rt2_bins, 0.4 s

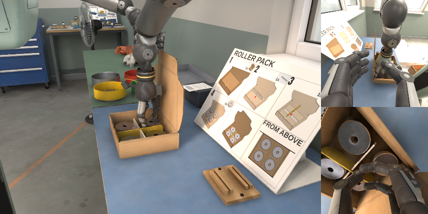R 423 39 845, 1 1 -100, 65 76 1, 71, tips 0 -26 145, 23 -18 118, 0 63 149, -23 -17 118. L 481 164 1075, 0 -95 -32, -100 0 -2, 26, tips 0 23 145, 23 -21 146, 0 -21 147, -23 -21 146. Base. Camera 224 -747 1234, 27 88 -39, 95 -30 -1

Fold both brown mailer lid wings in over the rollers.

0 121 119 147 128 128 128 112 128 128 128 128 128 128 128 128 128 128 128 128 128 128 128 128 128 128 202 128 128 128 128 128 128 128 128 128 128 128 128 128 128 128
